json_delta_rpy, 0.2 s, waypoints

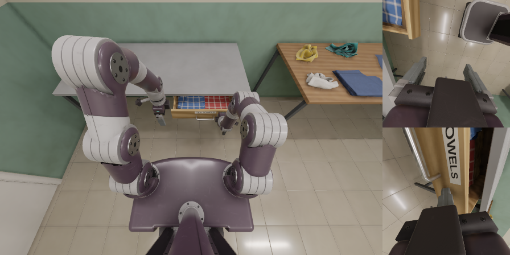R 529 -211 728, 75 -4 -66, 66 1 75, 0. L 388 150 944, 1 0 -100, -100 1 -1, 94. Base. Head 0 62. Camera 5 1 1527, 47 0 -88, 0 -100 0

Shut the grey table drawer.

{"right": {"position": {"x": 41.3, "y": -1.7, "z": 2.7}, "rotation": {"roll": 0.0, "pitch": -2.9, "yaw": -0.5}}, "left": {"position": {"x": 0.4, "y": -0.4, "z": -0.2}, "rotation": {"roll": 0.0, "pitch": 0.1, "yaw": 0.0}}, "base": {"forward": -0.2, "left": 0.0, "turn_left": 0.0}}
